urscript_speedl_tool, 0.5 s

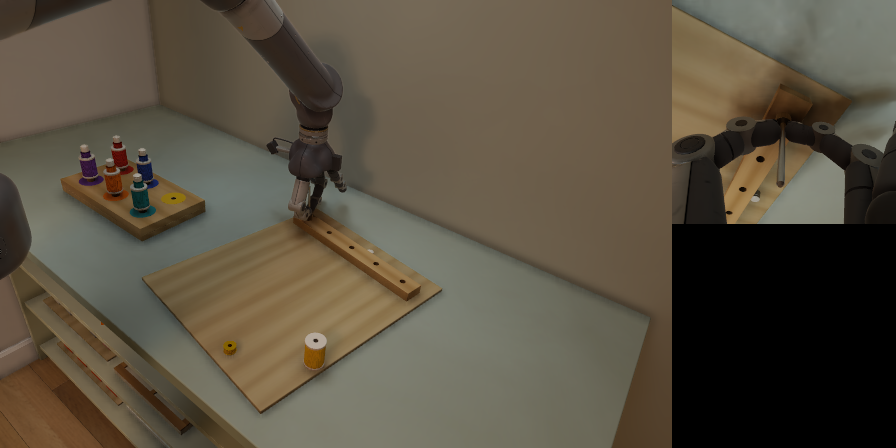R -14 559 926, 0 100 0, 39 0 92, 3, tips 0 -15 158, 30 121 160, 0 11 161, -30 125 157. Base. Camera 606, 5 53 84, 100 -8 0

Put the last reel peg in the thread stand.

speedl(in_tool([0.008, -0.002, -0.064, 0.00, 0.00, 0.04]), a=5)
rq_move(255)
set_thumb([0.000, 0.006, -0.004])
set_index([0.000, -0.028, 0.022])
set_middle([0.000, -0.011, -0.005])
set_ring([0.000, -0.028, 0.023])
set_base([0.000, 0.000, 0.000])
